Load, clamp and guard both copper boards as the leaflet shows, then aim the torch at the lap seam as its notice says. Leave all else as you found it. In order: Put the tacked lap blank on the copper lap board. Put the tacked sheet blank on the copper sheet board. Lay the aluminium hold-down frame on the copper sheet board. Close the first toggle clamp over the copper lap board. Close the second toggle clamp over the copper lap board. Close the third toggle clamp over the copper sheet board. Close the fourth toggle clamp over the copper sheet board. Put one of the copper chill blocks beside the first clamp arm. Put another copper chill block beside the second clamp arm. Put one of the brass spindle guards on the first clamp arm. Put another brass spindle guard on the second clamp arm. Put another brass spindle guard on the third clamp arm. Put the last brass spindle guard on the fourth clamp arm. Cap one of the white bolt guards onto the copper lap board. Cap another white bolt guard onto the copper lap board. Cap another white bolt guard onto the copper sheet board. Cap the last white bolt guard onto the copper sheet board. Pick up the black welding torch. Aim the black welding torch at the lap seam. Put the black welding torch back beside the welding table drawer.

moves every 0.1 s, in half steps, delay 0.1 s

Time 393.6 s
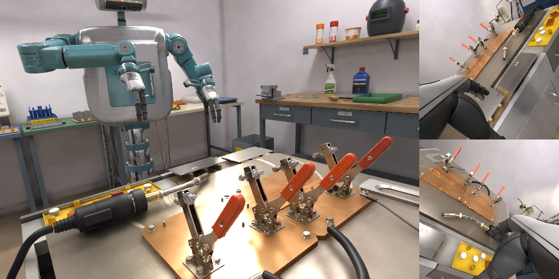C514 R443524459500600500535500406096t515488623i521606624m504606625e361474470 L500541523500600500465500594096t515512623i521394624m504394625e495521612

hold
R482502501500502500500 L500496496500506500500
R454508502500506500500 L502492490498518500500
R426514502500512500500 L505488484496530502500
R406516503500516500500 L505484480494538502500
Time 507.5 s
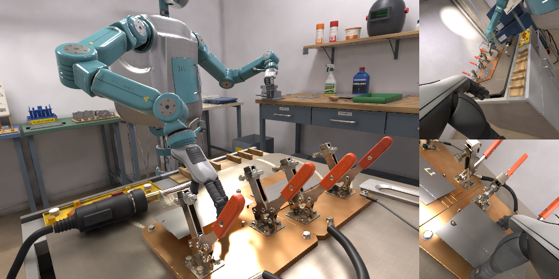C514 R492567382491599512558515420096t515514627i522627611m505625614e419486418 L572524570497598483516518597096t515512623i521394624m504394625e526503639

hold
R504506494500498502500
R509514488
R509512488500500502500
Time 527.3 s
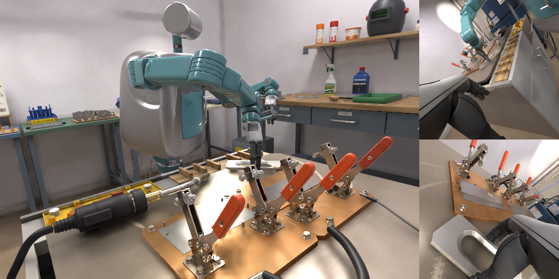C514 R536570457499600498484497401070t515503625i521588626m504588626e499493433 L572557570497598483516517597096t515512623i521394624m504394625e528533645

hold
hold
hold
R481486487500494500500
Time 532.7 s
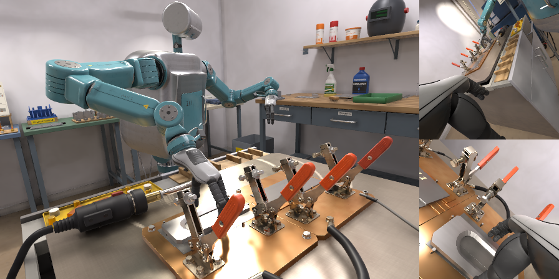C514 R496566377503600496560495420090t515494624i521599626m504599626e413495414 L572558570497598483516517597096t515512623i521394624m504394625e528533645

R477414529506498504500e459514522
R482406535
R494404540
R524420549496500496500
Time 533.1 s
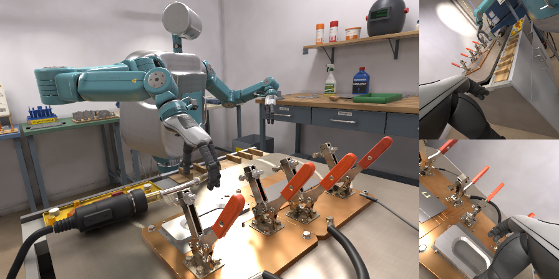C514 R492547384501600498561498420090t515494624i521599626m504599626e405497418 L572557570497598483516517597096t515512623i521394624m504394625e528533645

R551442559488500491500
R575464564485500489500
R585480564485500489500
R589488564485500487500
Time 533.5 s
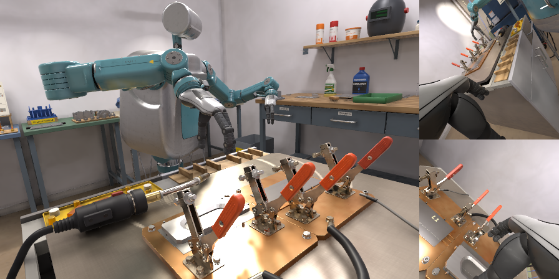C514 R504536396508599490560487421090t515494624i521599626m504599626e410495415 L572557570497598483516517597096t515512623i521394624m504394625e528533645

R589488566485500487500
R587488566485498487500e605470475
R585488562485498487500
R568490549486500489500
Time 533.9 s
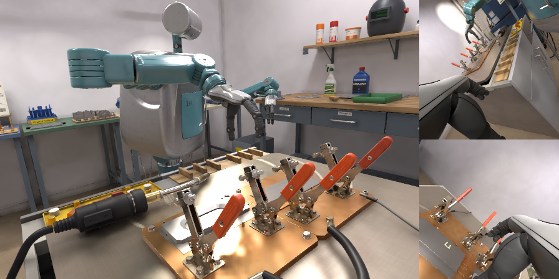C514 R523533410517596478559473424090t515494624i521599626m504599626e431489409 L572557570497598483516517597096t515512623i521394624m504394625e528533645

R548496536492500494500
R525496517496500496500
hold
R500500500
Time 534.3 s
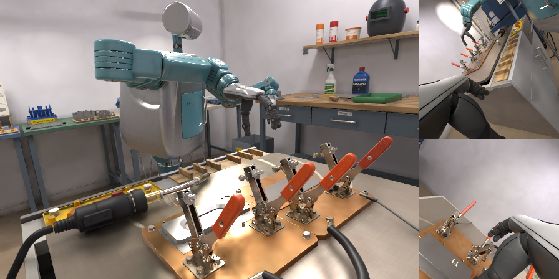C514 R532532416521594473557466425090t515494624i521599626m504599626e446486408 L572557570497598483516517597096t515512623i521394624m504394625e528533645

hold
Ri500501500
Rt517505501i501507497m500503500
Rt545535496i502518493m500518498
Rt556564480i504535480m500534492
Rt537582461i504534477m500542482
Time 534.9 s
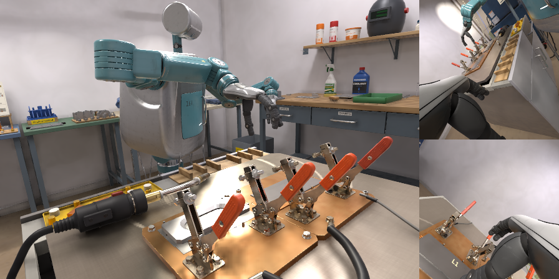C514 R532532416521594473557466425088t537503625i522607623m504606626e446486408 L572557570497598483516517597096t515512623i521394624m504394625e528533645

Rt498576455i503521483m500533480
Rt482548470
Rt485521487i501504495m500506494
Rt493504499i497492508m500493506
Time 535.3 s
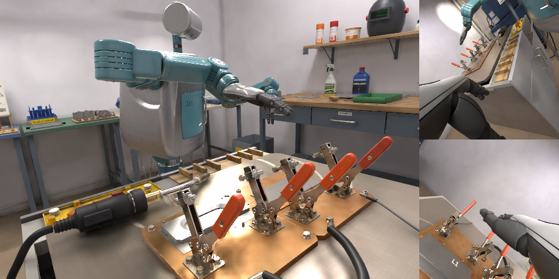C514 R532532416521594473557466425036t566595580i526640601m504651605e446486408 L572557570497598483516517597096t515512623i521394624m504394625e528533645

Rt494488508i491463525m499452522
Rt487473512i491430528m500408504
Rt477461507i496422514m502411468
Rt470458496i499449502m503446453
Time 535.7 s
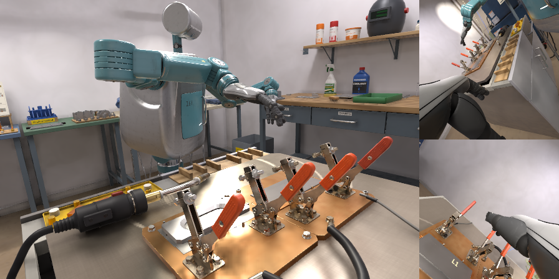C514 R532532416521594473557466425000t553588586i518604625m503597625e446486408 L572557570497598483516517597096t515512623i521394624m504394625e528533645

Rt478470493
Rt486485496m501496490
Rt493494497i500496499m500499494
R504500496t497498498i500496499m500500495
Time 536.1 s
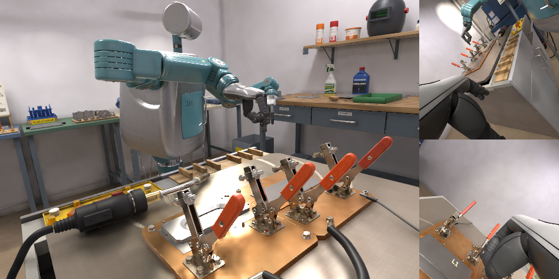C514 R532532416521594473557466425000t525547583i517553626m506543579e446486408 L572557570497598483516517597096t515512623i521394624m504394625e528533645

R527500483498500500500i500496499
R551500470496500498500t499499499
R572500459496500496500t499499499e548494506
R582500452496500496500e554492509
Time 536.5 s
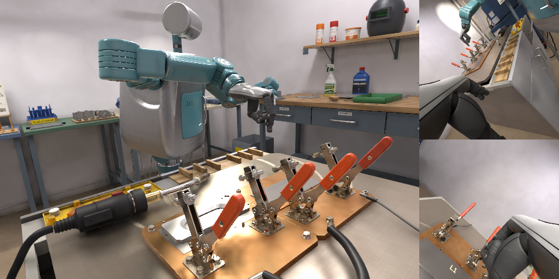C514 R538532412521594472557465426000t522545581i517549625m506543574e450486408 L572557570497598483516517597096t515512623i521394624m504394625e528533645

R587498448494500496500i500499500e558496511
R589498446494500496500e563498515
R593500450494498496500e567500519
R594504461494498494500
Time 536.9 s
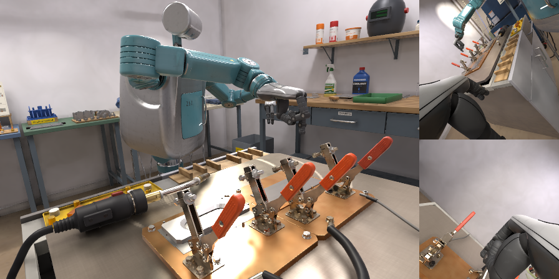C514 R556532401523592469556461427000t521544580i517547624m506543574e462485411 L572557570497598483516517597096t515512623i521394624m504394625e528533645

R595512481
R592522498498500498500
R563542515
R523556525e533522518
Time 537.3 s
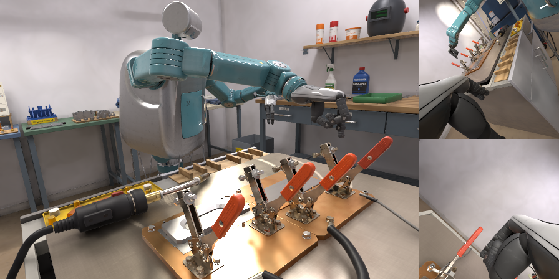C514 R576534396525591467555458428000t521544580i517547624m506543574e479487417 L572558570497598483516517597096t515512623i521394624m504394625e528533644

R484544541
R461520558
R457506558
R466504542
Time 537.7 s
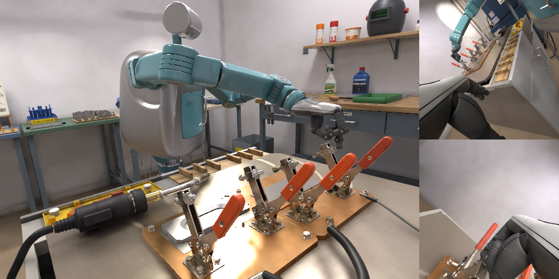C514 R575542405526591466555457428000t521544580i517548625m506543574e481490418 L572557570497598483516517597096t515512623i521394624m504394625e528533645

R498502502
R530498461e516496509
R553496432e527498515
R562494419e535504522
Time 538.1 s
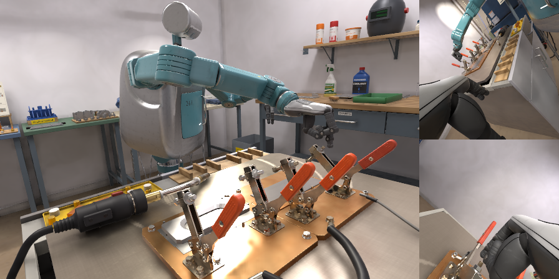C514 R574543406526591466555458428000t521544580i517547624m506543574e481490418 L572557570497598483516517597096t515512623i521394624m504394625e528533645

R564496417e543512530
R560504421e550516538
R541534444e542532534
R522562469
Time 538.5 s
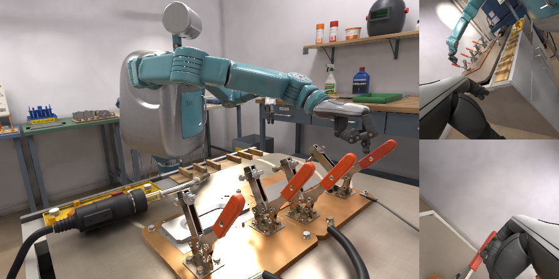C514 R587542389525591467555458428000t521544580i518545624m506543574e490492424 L572557570497598483516517597096t515512623i521394624m504394625e528533645

R509564486
R502550496i499503501
R500534500
R500524500i500503501
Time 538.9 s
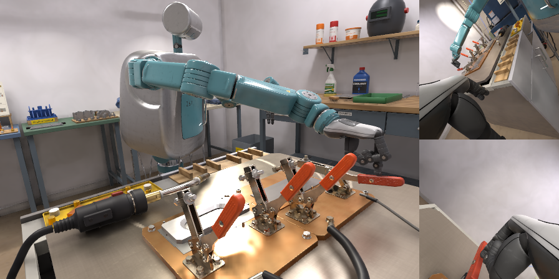C514 R590554385525591467555458428000t521544580i517547624m506543574e494500429 L572557570497598483516517597096t515512623i521394624m504394625e528533645

R500524500
R502528498
R502532498
R502536500
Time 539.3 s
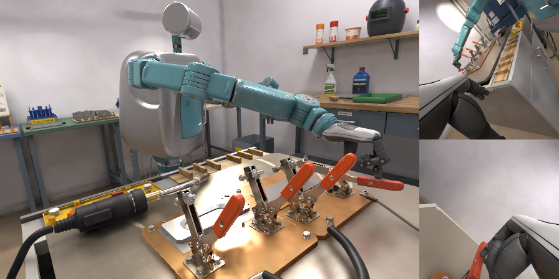C514 R590555385527590466554457428000t521544580i517548625m506543574e495502429 L572557571497598483516518597096t515512623i521394624m504394625e528533645

hold
Ri499502500
Ri499500500
R500510500
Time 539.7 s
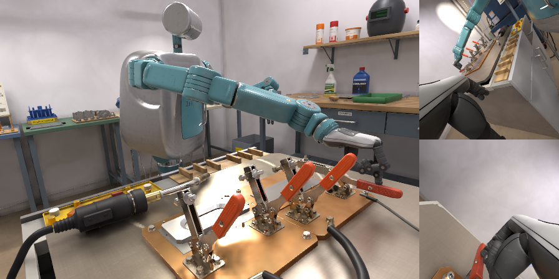C514 R590559385526590466555457428000t521544580i517549625m506543574e495503430 L572558570497598483516518597096t515512623i521394624m504394625e528533645

R498504500
R494476504i500499500
R488440507e477452473
R473408515
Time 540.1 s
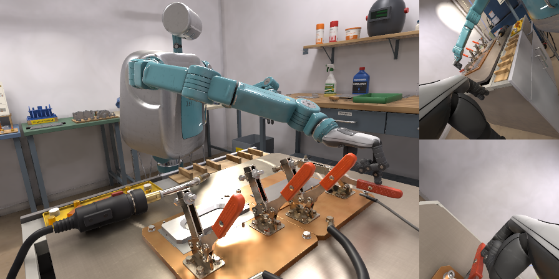C514 R590557386526591466555458428000t521544580i517549625m506543574e494502429 L572558570497598483516517597096t515512623i521394624m504394625e528533645

R457402522
R439416511
R424434496
R411464472
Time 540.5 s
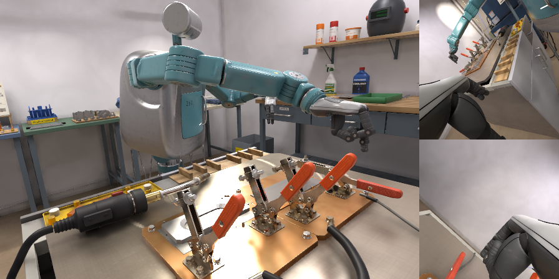C514 R583540389526590466555457428000t521544580i517548625m506543574e483490419 L572557570497598483516518597096t515512623i521394624m504394625e528533645

R406490451e404490459
R403504441e405492467
R405508445e407504473
R420526460e425514482
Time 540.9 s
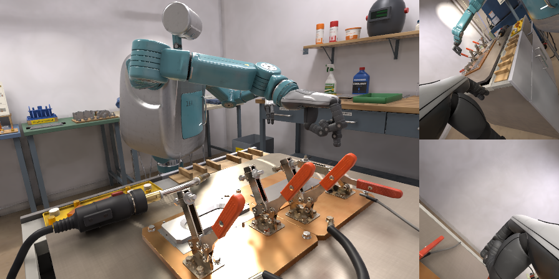C514 R562534380526590466555457428000t521544580i517548625m506543574e463487411 L572557570497598483516518597096t515512623i521394624m504394625e528533645

R439548481e444522489
R447540519e452516494
R447524552e452508496
R451510562e460502498
